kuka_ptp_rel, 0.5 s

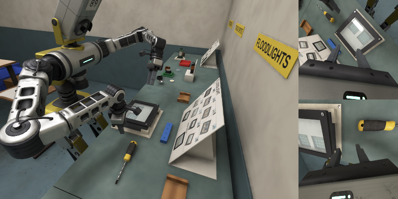R joints 68 54 -75 124 -96 81 54, 352 -136 85, 0 26 -97, 24 -94 -25, 46. L joints 112 47 -103 106 -57 68 -96, 411 98 221, -6 -45 -89, -51 78 -36, 50. Torso joints 379. Base. Camera 613 -647 566, -23 83 -50, 96 28 4

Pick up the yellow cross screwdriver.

R: PTP_REL {A1 -0.89, A2 2.52, A3 0.85, A4 -1.56, A5 1.52, A6 -2.32, A7 -14.00}
L: PTP_REL {A1 0.91, A2 1.00, A3 0.78, A4 0.31, A5 3.28, A6 -0.78, A7 8.56}
